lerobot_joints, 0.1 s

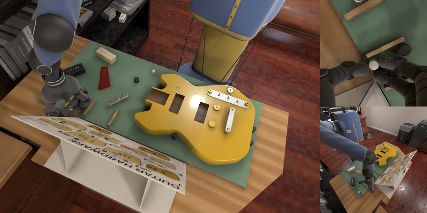R joints 112 18 -129 67 -69 30 -25, 975 -207 13, 0 -1 -100, -95 32 0, 11, tips 0 -20 159, 15 18 160, -15 9 160. Torso joints 551. Base. Camera 1154 244 716, -47 -24 -85, -56 82 8
{"j1.pos": 111.8, "j2.pos": 18.4, "j3.pos": -128.6, "j4.pos": 66.7, "j5.pos": -69.0, "j6.pos": 30.5, "j7.pos": -24.5, "grip.pos": 7, "thumb_x.pos": 0.0, "thumb_y.pos": -20.1, "thumb_z.pos": 158.6, "index_x.pos": 15.2, "index_y.pos": 18.2, "index_z.pos": 160.1, "middle_x.pos": -15.2, "middle_y.pos": 8.5, "middle_z.pos": 160.1, "t1.pos": 551.0, "forward.pos": 0.0, "left.pos": 0.0, "turn_left.pos": 0.0}

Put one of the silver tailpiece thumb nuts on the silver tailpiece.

{"j1.pos": 112.0, "j2.pos": 18.4, "j3.pos": -128.6, "j4.pos": 66.6, "j5.pos": -69.2, "j6.pos": 30.6, "j7.pos": -24.7, "grip.pos": 2, "thumb_x.pos": 0.0, "thumb_y.pos": -14.1, "thumb_z.pos": 158.6, "index_x.pos": 15.2, "index_y.pos": 13.2, "index_z.pos": 160.1, "middle_x.pos": -15.2, "middle_y.pos": 6.5, "middle_z.pos": 160.1, "t1.pos": 551.0, "forward.pos": 0.0, "left.pos": 0.0, "turn_left.pos": 0.0}
